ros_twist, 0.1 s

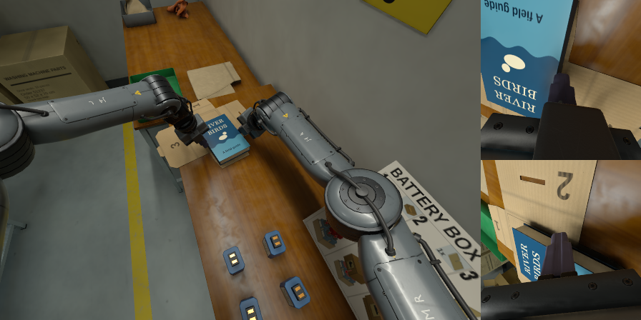R 744 87 924, 39 44 -81, -41 -71 -58, 0. L 653 212 924, 20 -22 -95, -64 71 -30, 0. Base. Head 9 57. Camera 229 11 1496, 54 8 -84, 15 -99 0

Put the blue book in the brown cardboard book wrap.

right_twist: {linear: {x: -0.003, y: 0.001, z: -0.024}, angular: {x: 0.00, y: 0.00, z: 0.00}}
right_gripper: {position: 0.000}
left_twist: {linear: {x: 0.002, y: 0.001, z: -0.011}, angular: {x: 0.00, y: 0.00, z: 0.00}}
left_gripper: {position: 0.000}
cmd_vel: {linear: {x: 0.000, y: 0.000}, angular: {z: 0.00}}
head: {pan: 0.00, tilt: 0.00}
